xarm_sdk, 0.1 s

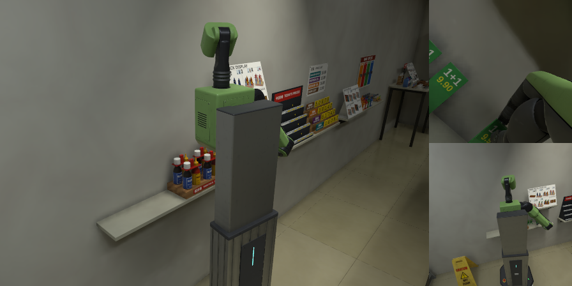R 500 -493 72, 62 -20 -76, 79 14 60, 0, tips 15 40 124, 16 55 125, 6 44 73, -10 40 65. Base. Camera -849 740 844, 73 -58 -36, -62 -79 2
arm.set_servo_cartesian([499.7, -493.5, 72.5, 141.8, 14.1, 88.9])
arm.set_gripper_position(0)
arm.move_thumb(14.5, 40.0, 123.9)
arm.move_index(16.2, 55.2, 125.1)
arm.move_middle(6.1, 43.6, 73.3)
arm.move_ring(-9.8, 40.5, 65.3)
base.move(0.0, 0.0, 0.0)

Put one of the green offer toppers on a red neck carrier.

arm.set_servo_cartesian([499.8, -493.7, 75.3, 141.8, 14.1, 89.2])
arm.move_thumb(16.5, 50.1, 120.6)
arm.move_index(17.9, 45.8, 121.9)
arm.move_middle(6.1, 43.6, 70.2)
arm.move_ring(-9.8, 40.4, 62.7)
base.move(0.1, 0.0, 0.0)
